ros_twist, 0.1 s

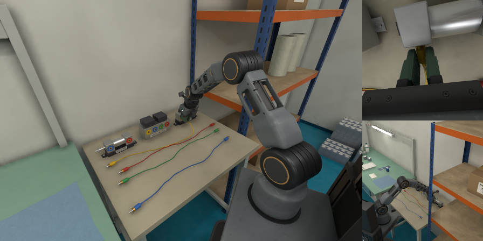R 532 -329 855, 31 -13 -94, -41 -91 0, 14. Base. Camera 162 456 1383, 38 -76 -53, -89 -45 -1

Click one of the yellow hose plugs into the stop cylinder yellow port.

twist: {linear: {x: 0.007, y: -0.006, z: 0.001}, angular: {x: 0.00, y: 0.00, z: 0.00}}
gripper: {position: 0.000}
cmd_vel: {linear: {x: 0.000, y: 0.000}, angular: {z: 0.00}}
